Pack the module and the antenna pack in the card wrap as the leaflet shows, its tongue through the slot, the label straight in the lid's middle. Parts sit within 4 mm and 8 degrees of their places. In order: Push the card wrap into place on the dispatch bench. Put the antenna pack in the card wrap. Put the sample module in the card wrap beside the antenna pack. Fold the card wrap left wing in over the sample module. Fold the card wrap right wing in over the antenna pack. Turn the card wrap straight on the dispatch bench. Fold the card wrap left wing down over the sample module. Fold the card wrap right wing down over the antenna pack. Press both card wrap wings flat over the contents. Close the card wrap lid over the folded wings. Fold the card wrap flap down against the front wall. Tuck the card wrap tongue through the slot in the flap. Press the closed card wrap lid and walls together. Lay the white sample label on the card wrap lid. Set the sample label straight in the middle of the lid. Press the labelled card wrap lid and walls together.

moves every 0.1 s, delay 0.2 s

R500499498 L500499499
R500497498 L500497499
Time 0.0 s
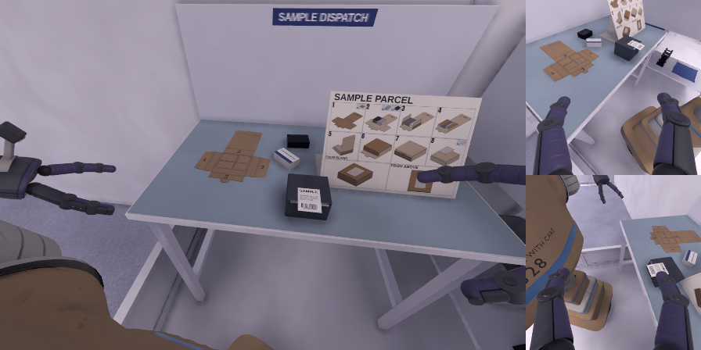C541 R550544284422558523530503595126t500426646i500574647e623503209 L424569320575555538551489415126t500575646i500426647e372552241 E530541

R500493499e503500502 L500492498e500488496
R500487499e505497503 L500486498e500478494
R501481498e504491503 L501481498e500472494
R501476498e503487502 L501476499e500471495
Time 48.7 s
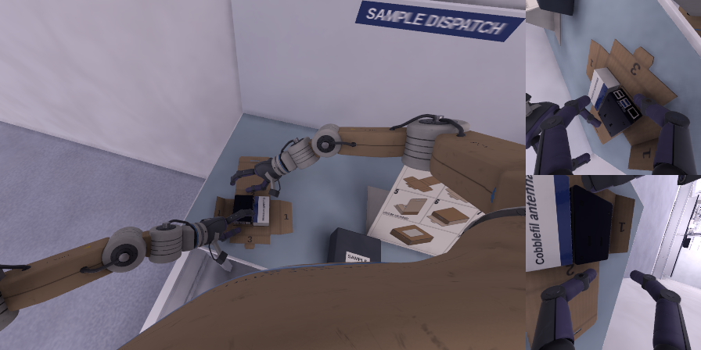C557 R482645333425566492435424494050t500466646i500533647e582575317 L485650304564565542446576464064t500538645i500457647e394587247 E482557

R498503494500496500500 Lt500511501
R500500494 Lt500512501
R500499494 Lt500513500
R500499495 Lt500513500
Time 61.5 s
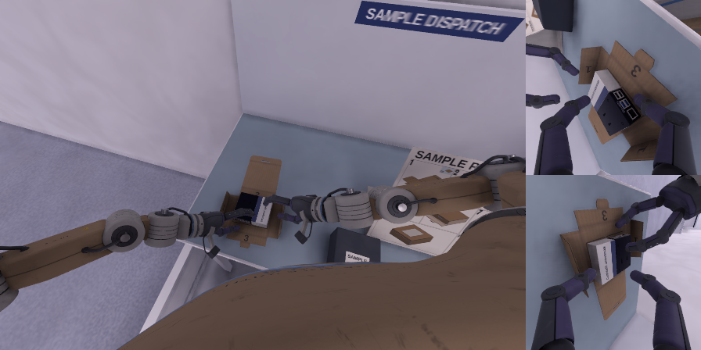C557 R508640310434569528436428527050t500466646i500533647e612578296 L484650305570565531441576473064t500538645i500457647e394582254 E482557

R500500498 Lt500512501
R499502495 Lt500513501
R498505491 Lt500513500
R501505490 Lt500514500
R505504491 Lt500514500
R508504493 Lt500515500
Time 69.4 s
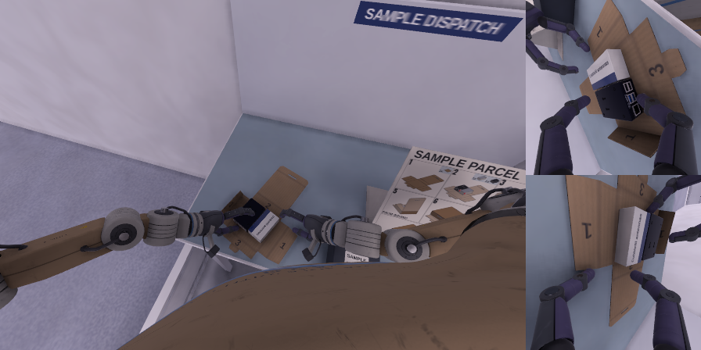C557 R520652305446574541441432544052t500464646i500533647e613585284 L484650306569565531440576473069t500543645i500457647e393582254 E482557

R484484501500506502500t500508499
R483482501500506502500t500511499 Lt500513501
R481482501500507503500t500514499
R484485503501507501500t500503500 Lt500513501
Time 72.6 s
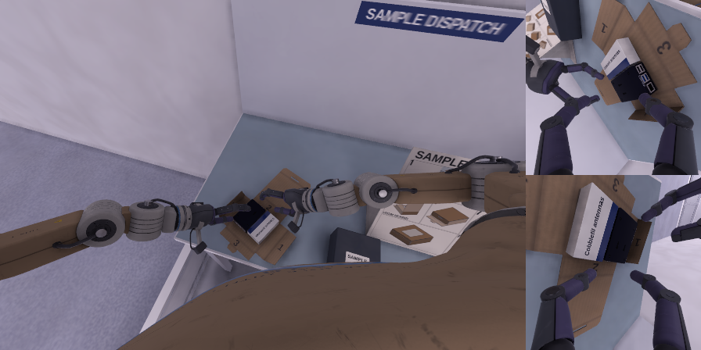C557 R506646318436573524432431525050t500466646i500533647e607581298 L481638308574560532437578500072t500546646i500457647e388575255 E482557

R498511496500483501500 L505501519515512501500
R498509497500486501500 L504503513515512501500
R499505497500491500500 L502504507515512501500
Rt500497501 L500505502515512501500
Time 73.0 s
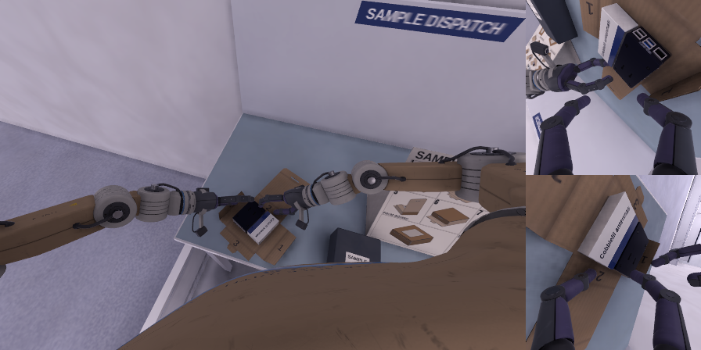C557 R505652316431572506428431506050t500467646i500533647e605579301 L483638317578555530438574527070t500544646i500457647e393574260 E482557

R499502498t500495502 L499506500515512501500
Rt500494502 L497508497515512501500
Rt500492502 L495507499511508501500
Rt500491502 L494505501
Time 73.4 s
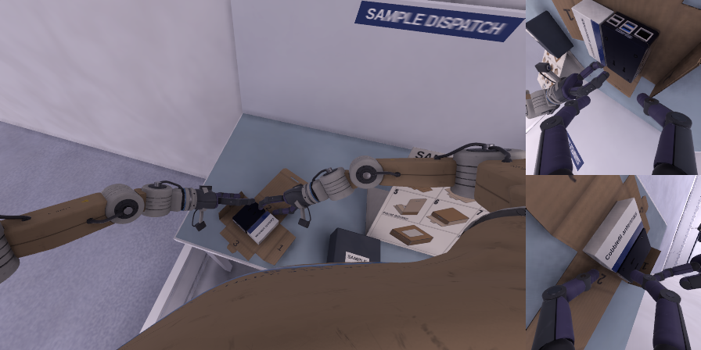C557 R505653316430572500428430500045t500471645i500533647e603579303 L484640319583550527444564553070t500544646i500457647e396574262 E482557

Rt500490502 L493504504
Rt500489502 L492505506
Rt500488502 L491507506
Rt500488502 L491508505
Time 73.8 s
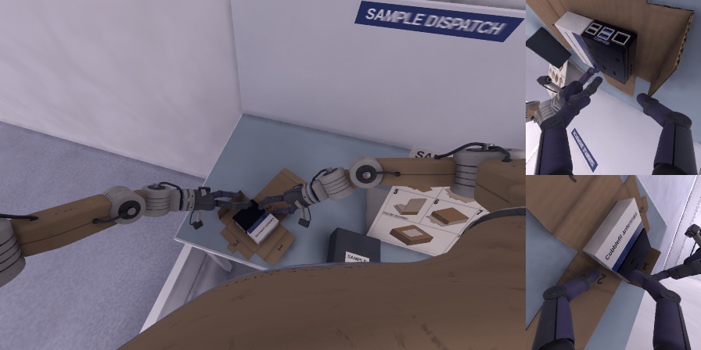C557 R505653316431572500428431500045t500471645i500533647e603579303 L482643321584548525448558563069t500543646i500457647e398575263 E482557

Rt500487502 L492510505
Rt500486502 L494510504
Rt500486502 L495510503
Rt500485502 L496509502
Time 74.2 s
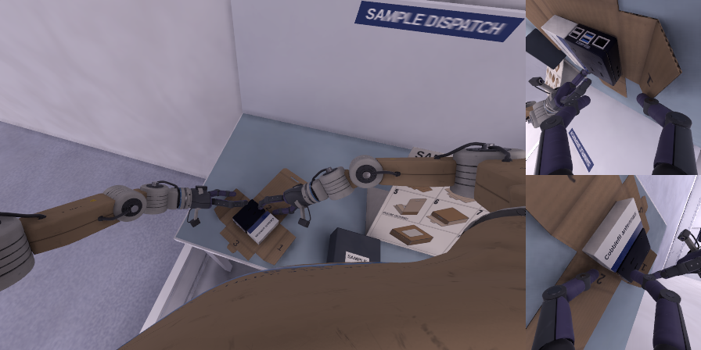C557 R505653316431572500428431500046t500470645i500533647e603579303 L479647323584548525448558563069t500543646i500457647e401576264 E482557

Rt500485502 L497507501
Rt500484502 L498504500
Rt500484502
Rt500483502 Lt500502500
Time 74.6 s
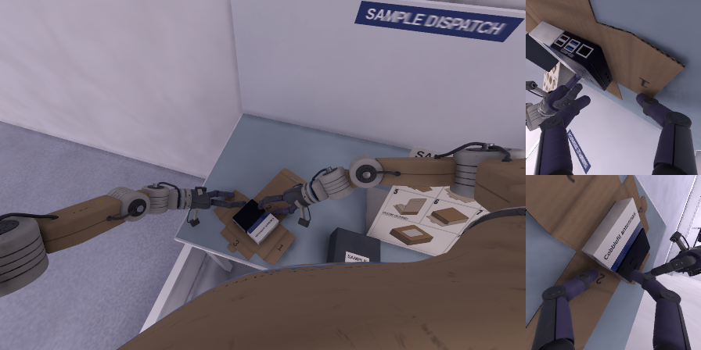C557 R505653316430572500428430500047t500469645i500533647e603579303 L477651325584548525448558563069t500543646i500457647e404578264 E482557

L500494498
Rt500483502 L500487496t500503500
Rt500482502 L497483496
L493482496t500500499
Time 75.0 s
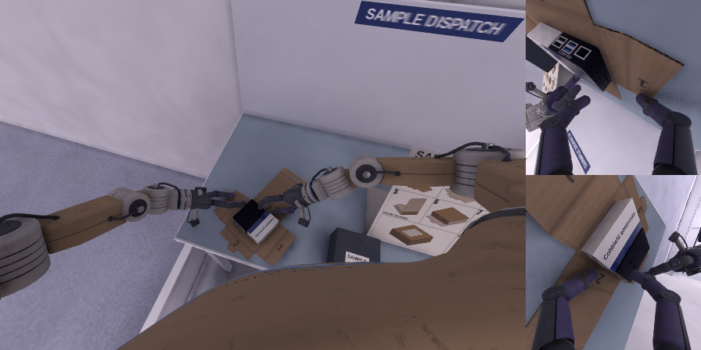C557 R505652316430572500428430500048t500469646i500533647e603579303 L477651325584548525448558562069t500543646i500457647e404578264 E482557

Rt500482501 L485488497t500499500
L477494498
L473504494
L474511488
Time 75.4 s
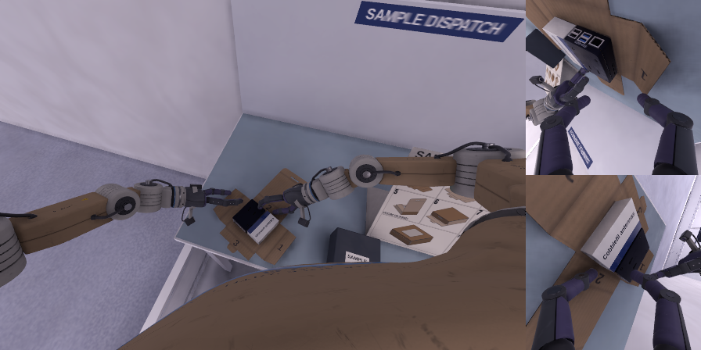C557 R505652316430572500428430500048t500468646i500533647e603579303 L474645324584548526447558562070t500544646i500457647e397575263 E482557

L479514483
L485514481
L493509485
L499505489
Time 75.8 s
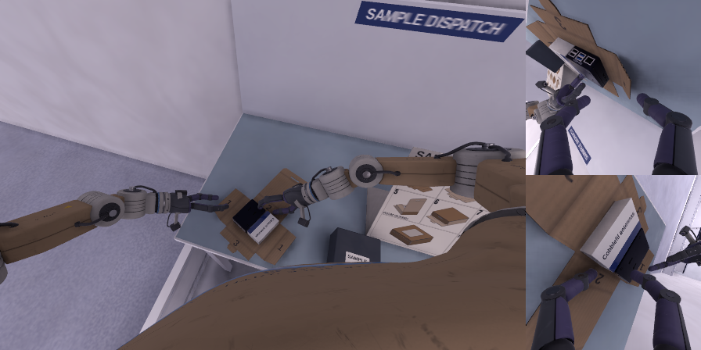C557 R505652316430572500428430500049t500468646i500533647e603579303 L464649320584548525448558562069t500543646i500457647e393575259 E482557

Rt500484501 L502501495
hold
Lt500501500
hold
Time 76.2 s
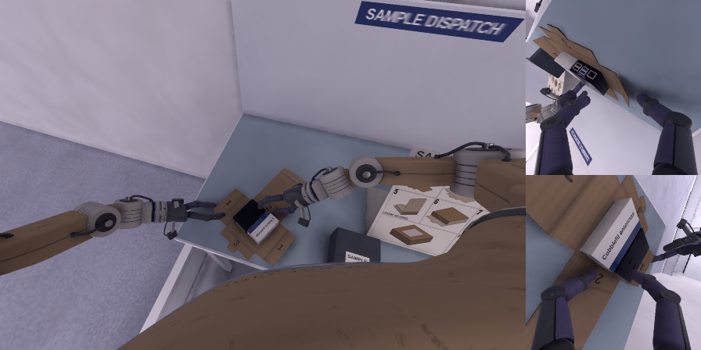C557 R505652316430572500428430500049t500467645i500533647e603579303 L462652315584548526448558563069t500543646i500457647e391577256 E482557

hold
Rt500484502 L504500496
L508500492t500502500
L510499490
L510498490
L507494493
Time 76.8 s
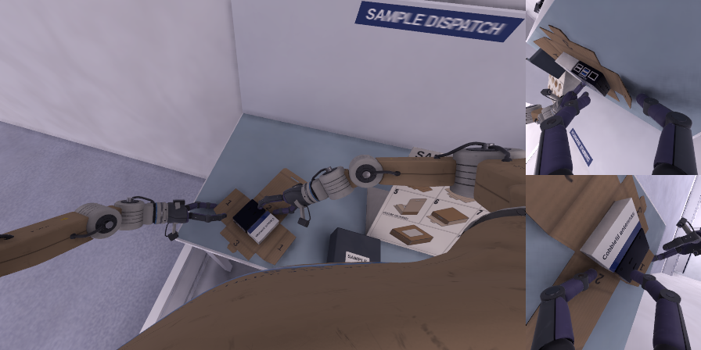C557 R505652316430572500428430500049t500468645i500533647e603579303 L463652314584548526448558563069t500543646i500457647e391577256 E482557

Rt500485502 L505489495e495492502
L504484496e492490502
L506483495t500499500
L508483493
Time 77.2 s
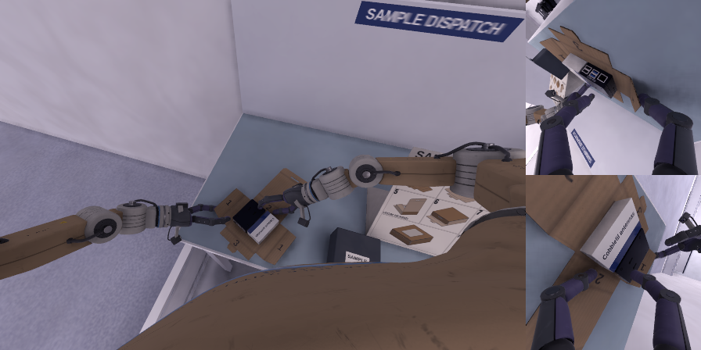C557 R505652316430572500428430500049t500468645i500533647e603579303 L466650311584548526448558562071t500545646i500457647e389576255 E482557

L509484492
L511485490t500498500
L512488489
L513491488
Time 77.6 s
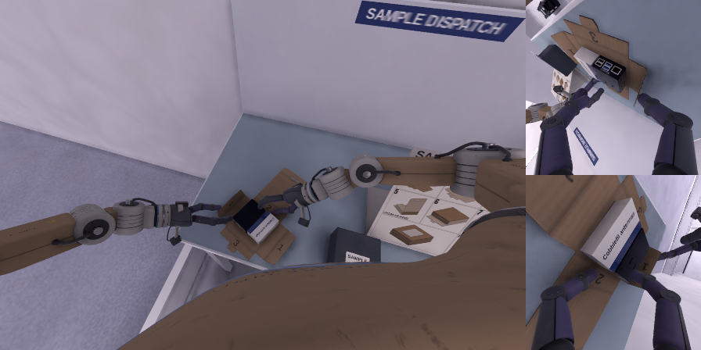C557 R505652316430572500428430500049t500468645i500533647e603579303 L470643309584548526447558562071t500545646i500457647e385573254 E482557

L513493487
L512495488
L512497489
L511500490t500501500
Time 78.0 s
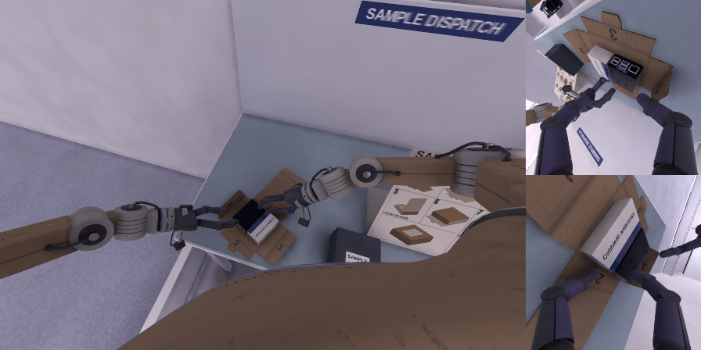C557 R505652316430572500428430500049t500468645i500533647e603579303 L475640305584548526448558562069t500543646i500457647e384572253 E482557

L510502491
Rt500485502 L508504492
L507506493
L505506494
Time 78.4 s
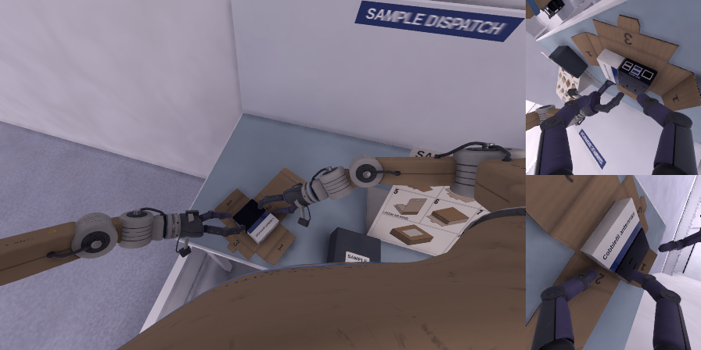C557 R505652316430572500428430500049t500468645i500533647e603579303 L479640301584548525448558562070t500544646i500457647e385574252 E482557

L503506496
L502506498
L501504499
L500502499
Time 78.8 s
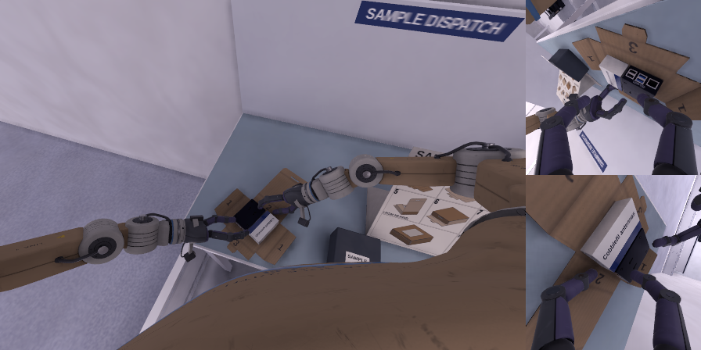C557 R505652316430572500428430500048t500468645i500533647e603579303 L481643299584548525448558563070t500544646i500457647e386576252 E482557

hold
L500500499
hold
hold
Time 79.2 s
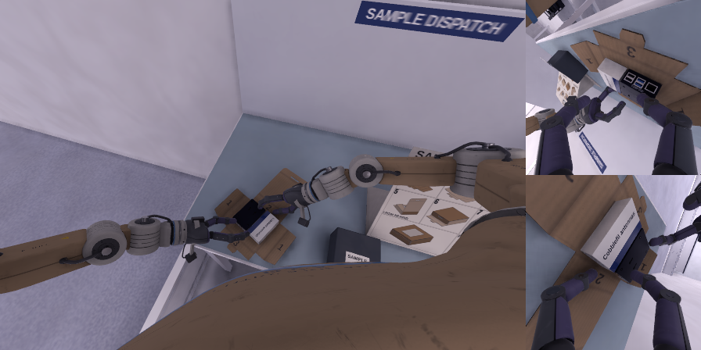C557 R505652316430572500428430500048t500468645i500533647e603579303 L482644299584548525448558562069t500543646i500457647e387577252 E482557

L499495504
L497491511
L495491523
L492495533
L488497539
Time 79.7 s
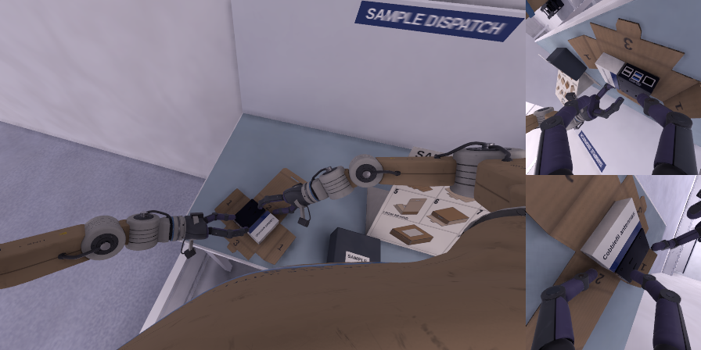C557 R505652316430572500428430500048t500468645i500533647e603579304 L481642302584548525448558562070t500544646i500457647e387576253 E482557

L485500538
L483503536
L484507533
L489513526
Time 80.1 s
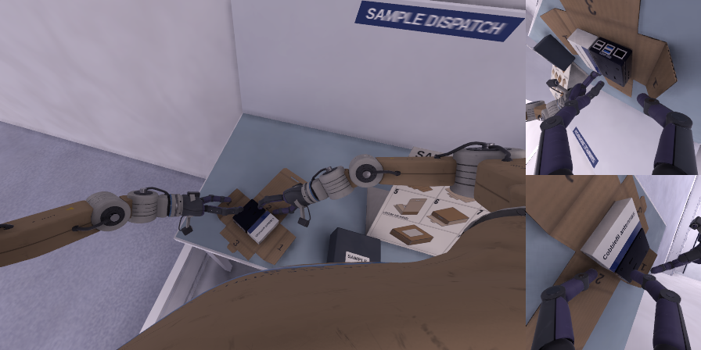C557 R505652316430572500428430500048t500468645i500533647e603579303 L475642318584548525448558562070t500544646i500457647e391574259 E482557

L495518517
L502518507
L507516500
L512510494
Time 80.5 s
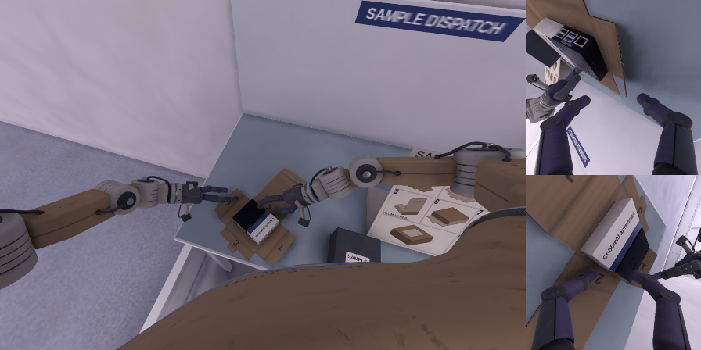C557 R505652316430572500428430500048t500468645i500533647e603579303 L471648328584548525448558563070t500544646i500457647e401576265 E482557

L514504489
L514501487
L513501487
L510501489
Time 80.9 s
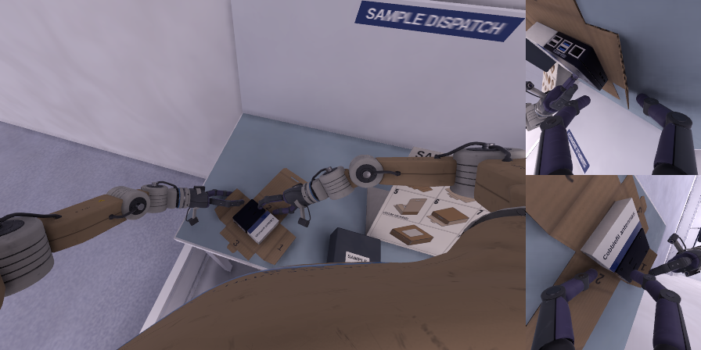C557 R505652316430572500428430500048t500468645i500533647e603579303 L476652325584548526448558563069t500543646i500457647e405579265 E482557

L508500491
L505500493
L504500495
L502499495
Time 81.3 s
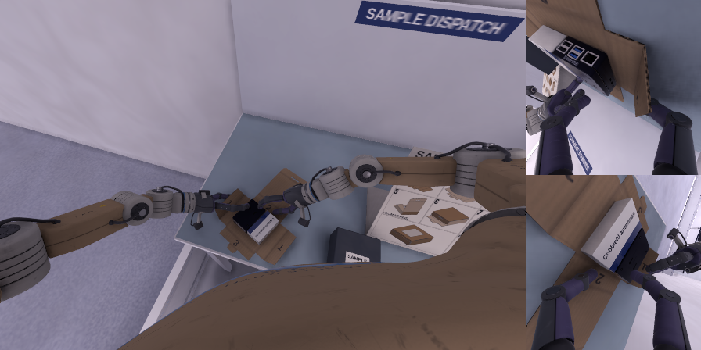C557 R505652316430572500428430500048t500468645i500533647e603579303 L480652323584548526447557563069t500543646i500457647e404580263 E482557

L502497496t500502501
L502495496
L502493496
L503492497t500498500e497494503
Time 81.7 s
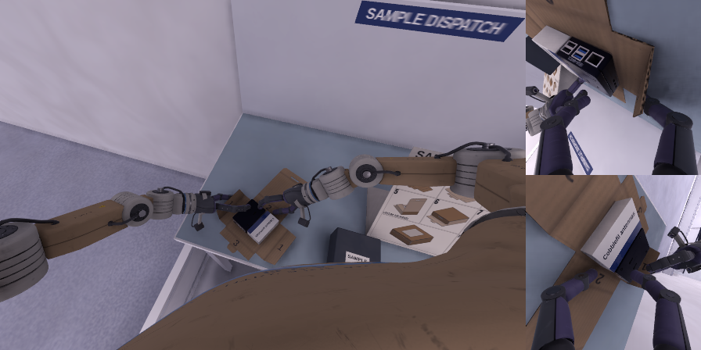C557 R505652316430572500428430500048t500468645i500533647e603579303 L481651322584548526447558563071t500545646i500457647e403580263 E482557

L503492497
L504491496t500496500
L504491495
L505491494t500496499
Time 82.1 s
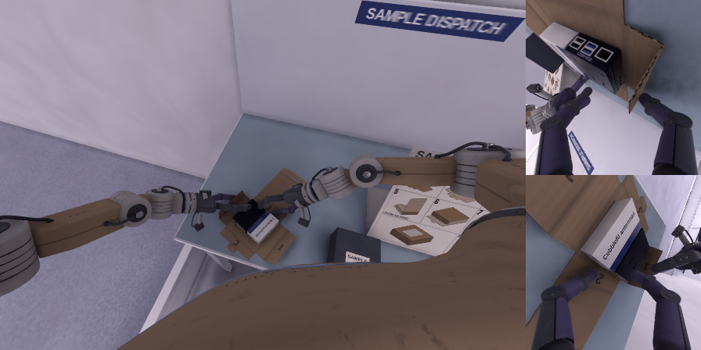C557 R505652316430572500428430500048t500468645i500533647e603579303 L482649321584548526447558562072t500546647i500457647e401578263 E482557

L506492494t500495499
L506493494
L505494494
L503496496t500497500
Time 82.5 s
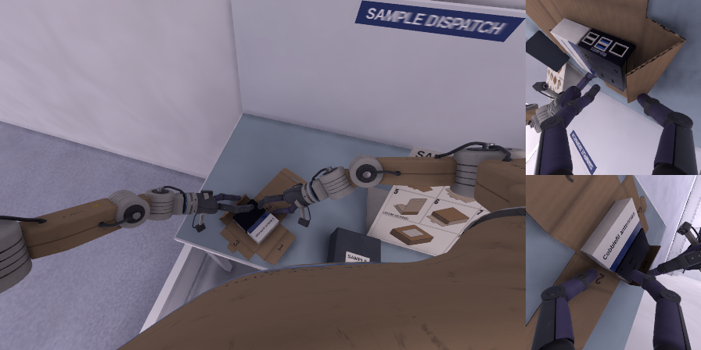C557 R505652316430572500428430500048t500468645i500533647e603579303 L484646319584548526448558562070t500544646i500457647e399577263 E482557

hold
Lt500498500
Lt500499500
hold
L496498503
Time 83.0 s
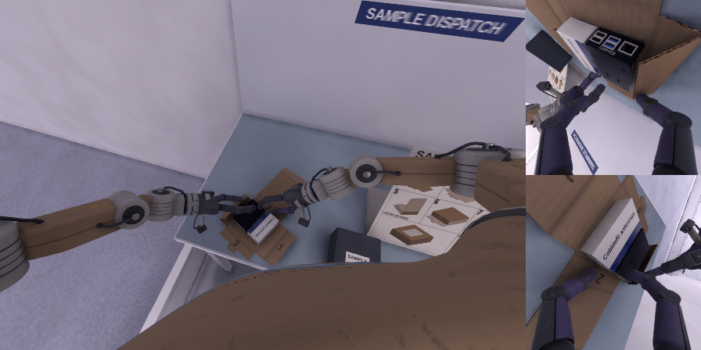C557 R505652316430572500428430500048t500468645i500533647e603579303 L485645318584548526448558562068t500542646i500457647e399576263 E482557

L491497507t500500501
L487498510
L485500512t500501500
L484503513
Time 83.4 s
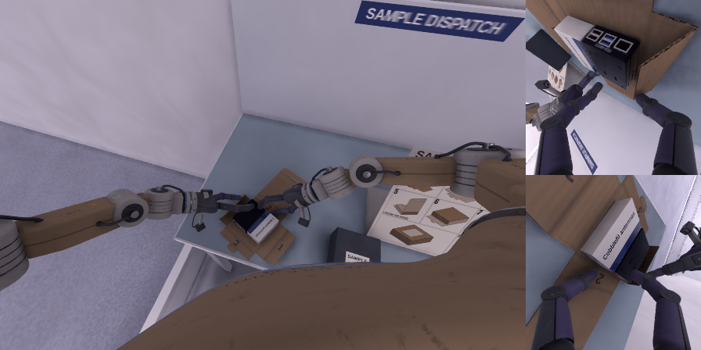C557 R505652316430572500428430500048t500468645i500533647e603579303 L483644320584548525448558562068t500542646i500457647e398576263 E482557

L485505512t500501500
L489509508t500501500
L493512504
L499513499
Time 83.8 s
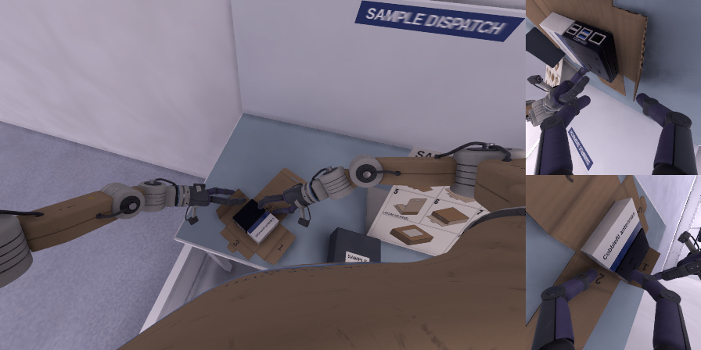C557 R505652316430572500428430500048t500468645i500533647e603579303 L477646325584548525448558563069t500543646i500457647e400575265 E482557

L503511496
L505506495
L504502496
hold
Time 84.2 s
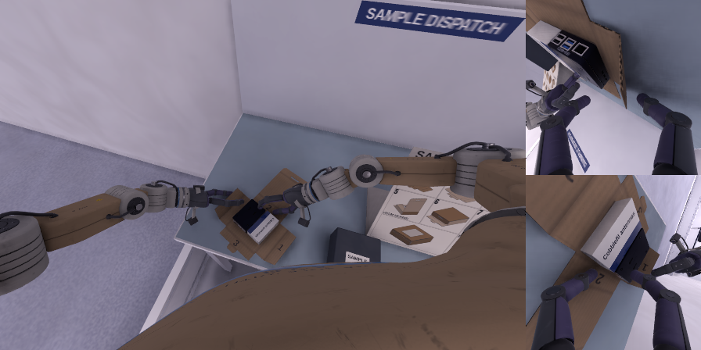C557 R505652316430572500428430500048t500468645i500533647e603579303 L476651326584548525448558563070t500543646i500457647e404578265 E482557

hold
L500500498
hold
L501500498499501501500t500495500i500505500
L503500498496504504500
L506500499492508508500i500505500
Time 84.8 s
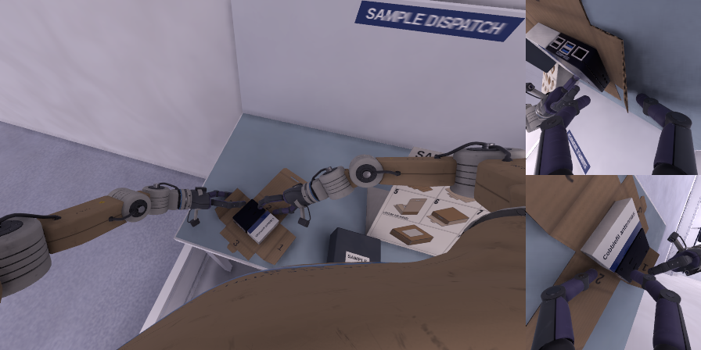C557 R505652316430572500428430500048t500468645i500533647e603579303 L477652325584548526448558563069t500542646i500457647e405579264 E482557

L509500499492509509500t500496499i500507499
L511501499494507508500t500501500i500501500
L509501497496504505500
L506500496t500504501
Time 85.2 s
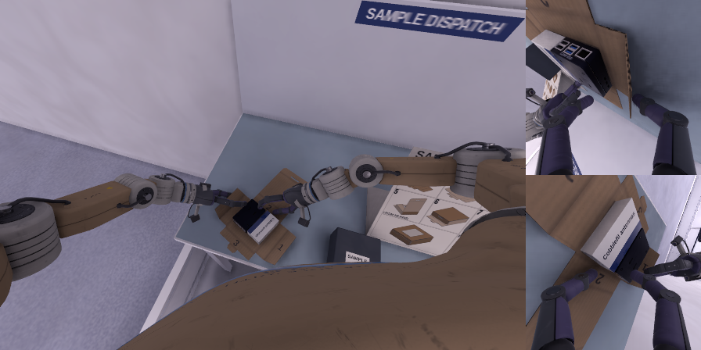C557 R505652316430572500428430500048t500468645i500533647e603579303 L479653325581557514448558563056t500536646i500463646e410574270 E482557

L505501495
L505501494t500504502
Lt500505502
L504501495
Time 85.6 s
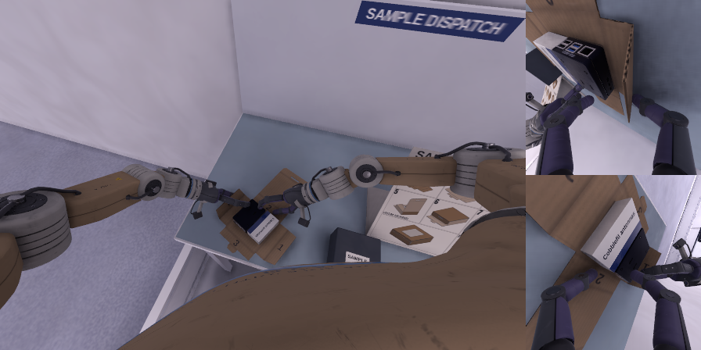C557 R505652316430572500428430500048t500468645i500533647e603579303 L481653325578561510447557563056t500535645i500463647e414573273 E482557

L504500495t500505501
L504500495t500505501
L504499495
L504498495t500504501
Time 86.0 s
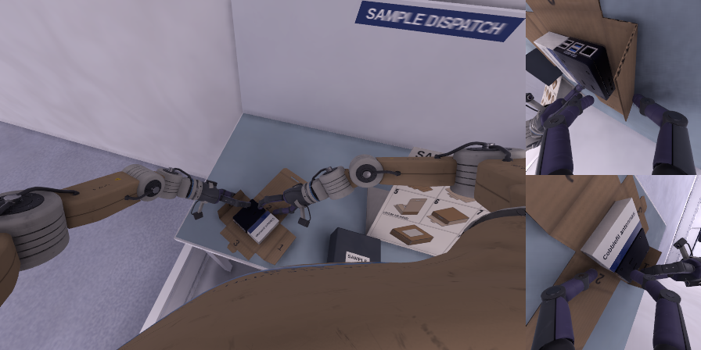C557 R505652316431572500428431500048t500468645i500533647e603579303 L482652324578562510447557563057t500537646i500463647e413572273 E482557

L504497496
L504497496
L504496496t500500501
L504495496t500498500
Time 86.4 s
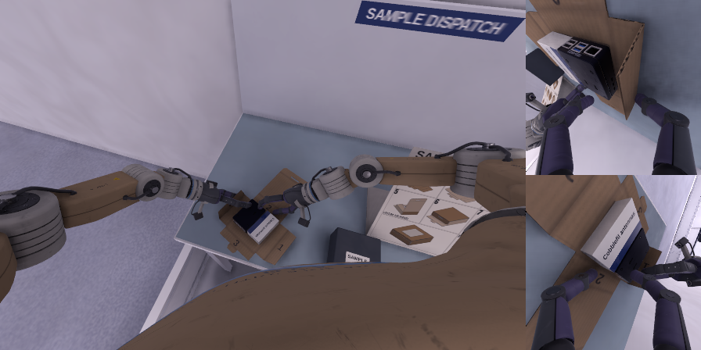C557 R505652316430572500428430500048t500468645i500533647e603579303 L482652324578562510447557563061t500541647i500463647e412572273 E482557

L504494496t500496500
L505494496t500494499
Lt500494499
L504497496t500493499
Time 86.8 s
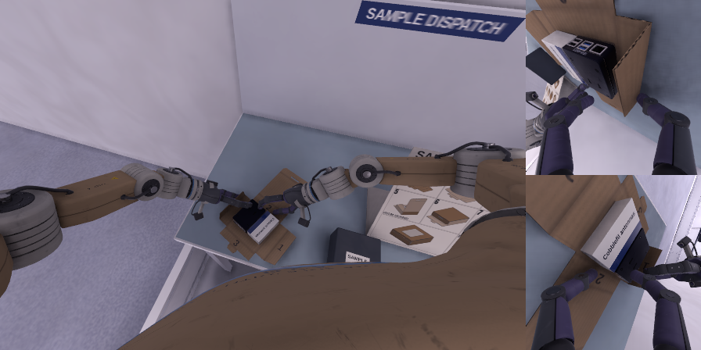C557 R505652316430572500428430500048t500468645i500533647e603579303 L483650323578562510447558562063t500543647i500463647e411571272 E482557

Lt500493500
Lt500492500
hold
Lt500492499
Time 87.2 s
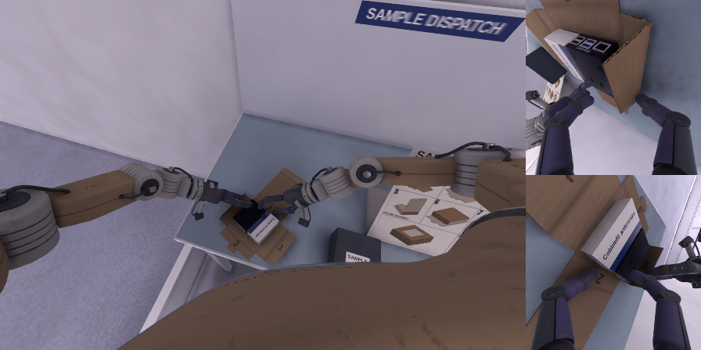C557 R505652316431572500428431500048t500468645i500533647e603579303 L483650323578562510447557562062t500541646i500463647e410571272 E482557

Lt500492499
Lt500492499
hold
hold
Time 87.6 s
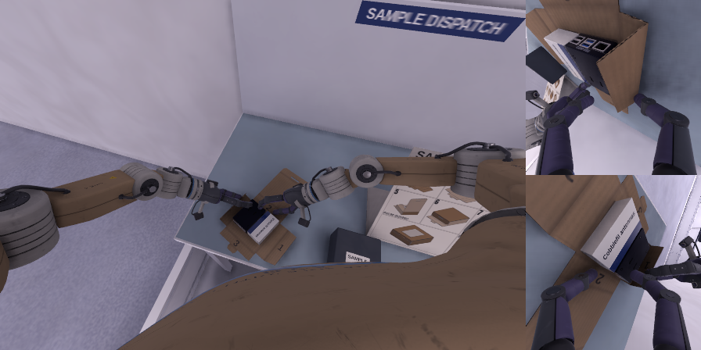C557 R505652316431572500428431500048t500468645i500533647e603579303 L483649323578562510447557562059t500539646i500463647e410571272 E482557

hold
L503498496
L503496496
L503495495
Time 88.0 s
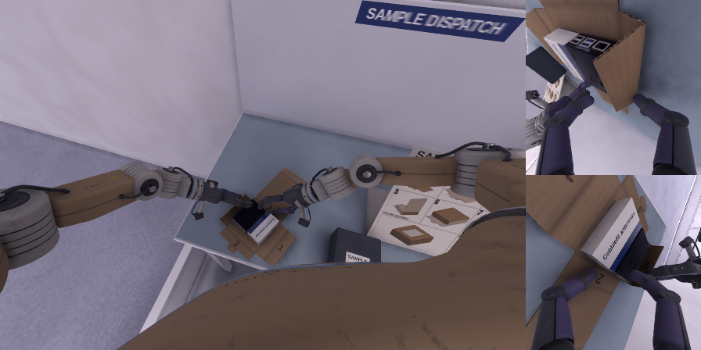C557 R505652316431572500428431500048t500468645i500533647e603579303 L483649323578562510447557562058t500537646i500463647e410571272 E482557

L503495495
L503496496t500495500
L503496496t500496500
Lt500497500
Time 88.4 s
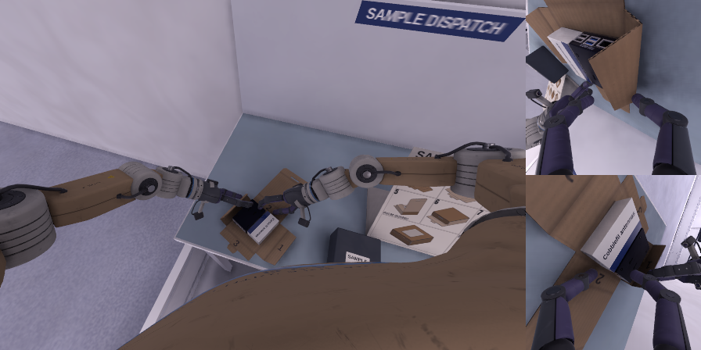C557 R505652316430572500428430500048t500468645i500533647e603579303 L484648322578561510447557563056t500536646i500463647e409570272 E482557

Rt500484502 Lt500499500
hold
Lt500501501
L501499497500501499500
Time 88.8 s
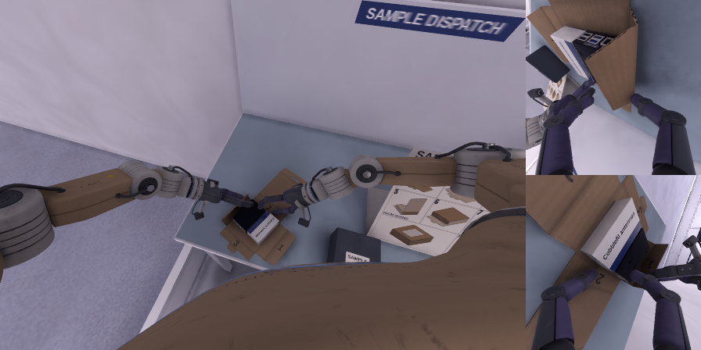C557 R505652316430572500428430500048t500468645i500533647e603579303 L484647322578561509447558563054t500534646i500463647e409570272 E482557

L501498495502504497500t500501500
L502497492504508495500t500501500
L502498491506511494500t500501500
L503499490506511494500
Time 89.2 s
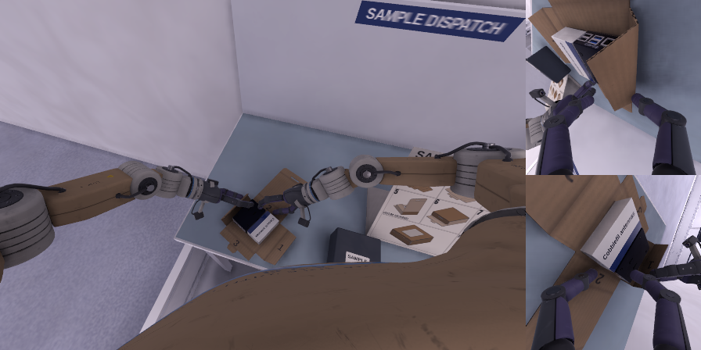C557 R505652316430572500428430500048t500468645i500533647e603579303 L484647322579560508450558564056t500536646i500463647e409570272 E482557

L503501491504509495500
L504502492503507497500
L503501494
L502500496
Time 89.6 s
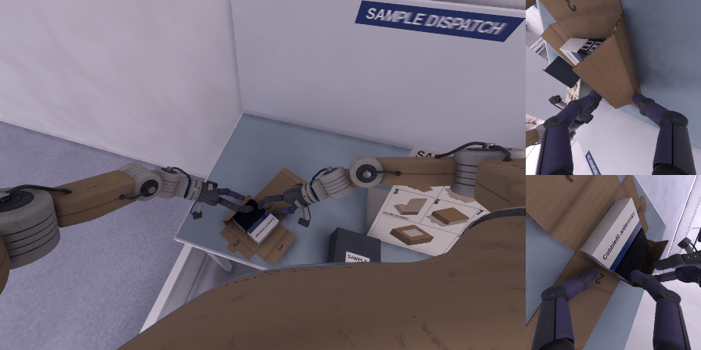C557 R505652316430572500428430500048t500468645i500533647e603579303 L485647319584554501463555575057t500537646i500463647e411571273 E482557

L501500497
L500500498
L496501502
L491501505
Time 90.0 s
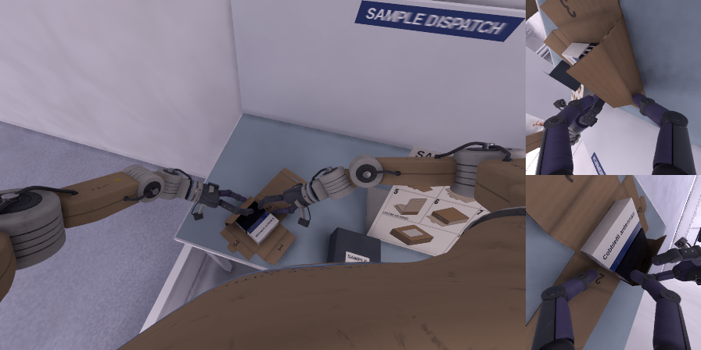C557 R505652316430572500428430500048t500468645i500533647e603579303 L486647318585553500466554577058t500537646i500463647e412572273 E482557

L487502507
L483504505t500500499
L480504493500495500500
L477504481500489500500
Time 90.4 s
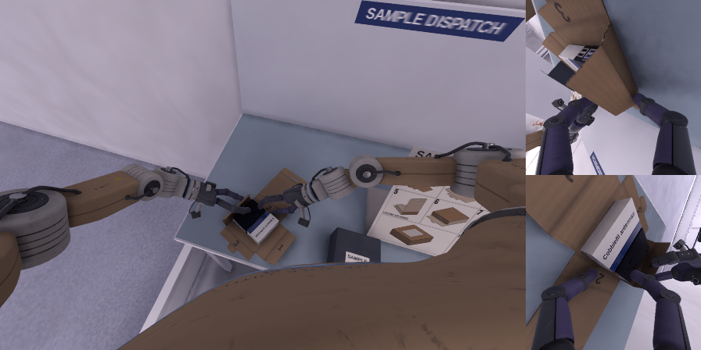C557 R505652316430572500428430500048t500468645i500533647e603579303 L483649320585553499466554577058t500537646i500463647e414572273 E482557

L477502475500487500500
L481500475499488501500t500500501
L489499484499492501500
L495499492
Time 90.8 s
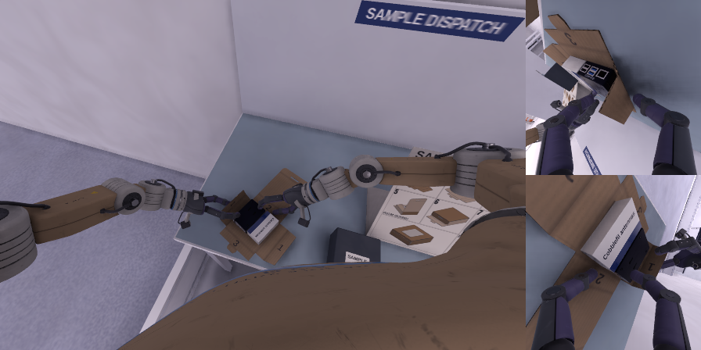C557 R505652316430572500428430500048t500468646i500533647e603579303 L474651314584553510457554572058t500537645i500463647e400574265 E482557

L499499497500499499500
hold
hold
hold
